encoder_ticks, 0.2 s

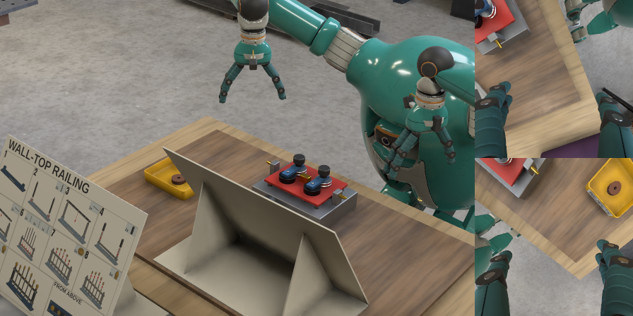R joints 149 87 -90 114 122 -99 96, 416 -241 192, -2 0 -100, 79 -61 -1, 126, tips 0 -75 146, 12 74 147, -12 74 147. L joints 126 89 -56 127 -54 107 -127, 349 231 191, 0 1 -100, -93 36 1, 126, tips 0 75 146, 12 -74 147, -12 -74 147. Torso joints 363. Base. Camera 1591 1067 1082, -56 -65 -52, -76 65 1
3739,3044,1020,3348,3436,920,3141,126,0,-75,146,12,74,147,-12,74,147,3485,3061,1412,3490,1433,3263,609,126,0,75,146,12,-74,147,-12,-74,147,363,0,0,2048

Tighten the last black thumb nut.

done
